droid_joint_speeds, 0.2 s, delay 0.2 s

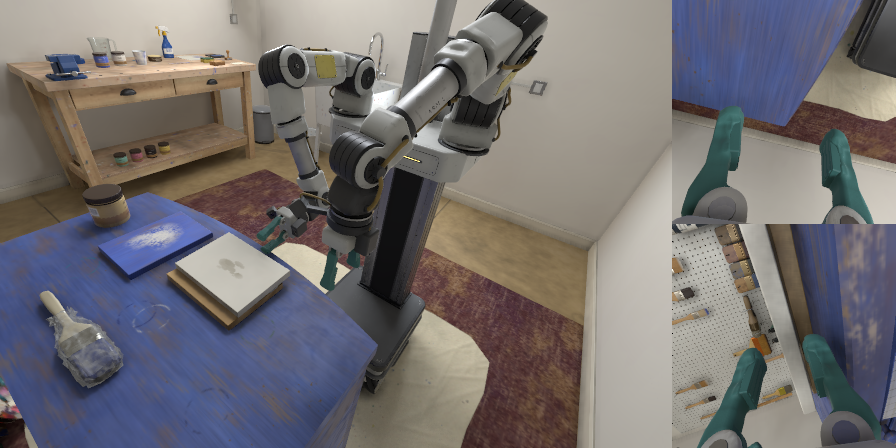R joints 6 77 21 113 3 -88 70, 507 -85 893, 98 0 -20, -20 0 -98, 30. L joints 18 52 30 80 -30 53 -71, 563 160 999, 5 0 -100, -100 0 -5, 60. Torso joints 740. Camera 892 350 1357, -69 -44 -57, -59 80 9

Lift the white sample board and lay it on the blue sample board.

[0.00, 0.00, 0.00, 0.00, 0.00, 0.00, 0.00, 0.58, 0.00, 0.00, 0.00, 0.00, 0.00, 0.00, 0.00, 0.17, 0.000]
